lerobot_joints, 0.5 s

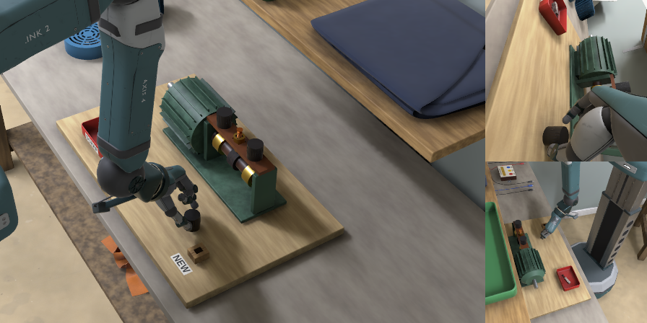R joints 0 78 112 -56 -41, 513 -7 907, 25 -40 -88, 84 53 0, 24, tips 15 19 124, 15 74 125, 6 44 74. Torso joints 937. Camera -200 -739 1979, 56 48 -68, 67 -74 3
{"j1.pos": -0.5, "j2.pos": 78.1, "j3.pos": 112.4, "j4.pos": -55.7, "j5.pos": -41.4, "grip.pos": 25, "thumb_x.pos": 15.1, "thumb_y.pos": 19.4, "thumb_z.pos": 124.0, "index_x.pos": 15.0, "index_y.pos": 73.7, "index_z.pos": 125.4, "middle_x.pos": 6.5, "middle_y.pos": 43.5, "middle_z.pos": 74.3, "t1.pos": 936.6}

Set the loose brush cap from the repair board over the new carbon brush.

{"j1.pos": -0.1, "j2.pos": 78.7, "j3.pos": 112.2, "j4.pos": -56.1, "j5.pos": -41.5, "grip.pos": 25, "thumb_x.pos": 15.1, "thumb_y.pos": 19.5, "thumb_z.pos": 124.0, "index_x.pos": 15.0, "index_y.pos": 73.4, "index_z.pos": 125.4, "middle_x.pos": 6.4, "middle_y.pos": 43.8, "middle_z.pos": 73.8, "t1.pos": 936.7}
